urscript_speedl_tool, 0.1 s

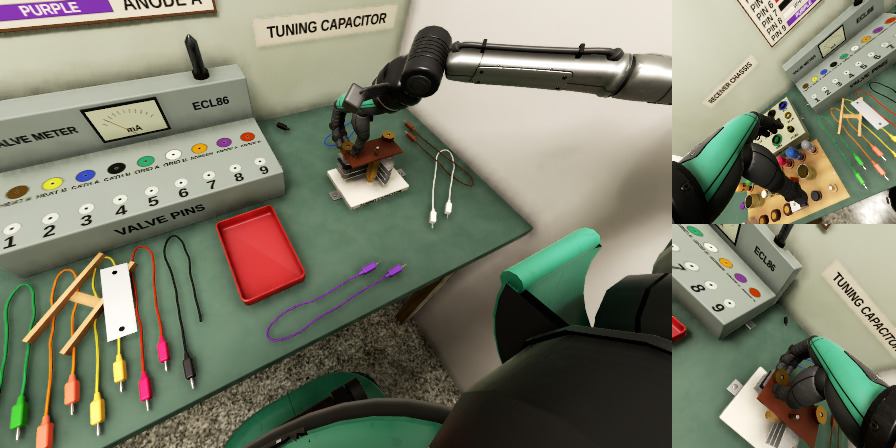R 51 358 443, 1 100 0, -62 1 79, 18, tips 15 31 124, 24 65 125, 6 65 125, -10 42 56, -22 42 51. L -454 189 -25, 0 100 0, 46 0 -89, 96, tips 15 12 123, 21 -106 124, 4 -106 125, -13 -107 122, -28 -104 102. Base. Head -28 47. Camera 1260, 6 81 58, 100 -7 0

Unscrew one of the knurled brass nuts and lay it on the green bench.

speedl(in_tool([0.000, 0.000, 0.000, -0.01, 0.00, -1.49]), a=5) # right
rq_move(246) # right
set_thumb([0.000, 0.000, 0.000]) # right
set_index([0.000, 0.000, 0.000]) # right
set_middle([0.000, 0.000, 0.000]) # right
set_ring([0.000, 0.000, 0.000]) # right
set_little([0.000, 0.000, 0.000]) # right
speedl(in_tool([0.000, 0.000, 0.000, 0.00, 0.00, 0.00]), a=5) # left
rq_move(0) # left
set_thumb([0.000, 0.000, 0.000]) # left
set_index([0.000, 0.000, 0.000]) # left
set_middle([0.000, 0.000, 0.000]) # left
set_ring([0.000, 0.000, 0.000]) # left
set_little([0.000, 0.000, 0.000]) # left
set_base([0.000, 0.000, 0.00])
set_head([0.00, 0.00])
